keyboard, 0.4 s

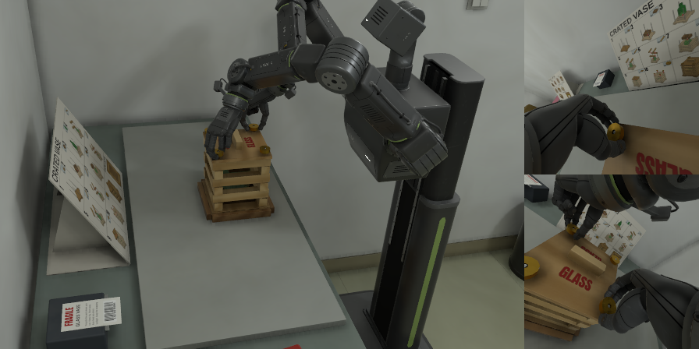R 14 733 1424, 1 100 0, -100 1 0, 23, tips 12 22 105, 21 57 105, 5 56 106, -8 35 47, -18 35 43. L -74 732 1275, 0 100 0, 52 0 86, 24, tips 13 -20 104, 20 -57 106, 5 -57 106, -8 -34 55, -18 -33 50. Base. Camera 1788, 3 53 85, 100 -5 0

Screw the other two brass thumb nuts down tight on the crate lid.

R> r4 q27 z8 thumb 0 -5 1 index 0 5 0 middle 0 6 1 L> f1 e8 x16 thumb 0 -4 -1 index -1 4 -1 middle 0 4 -1
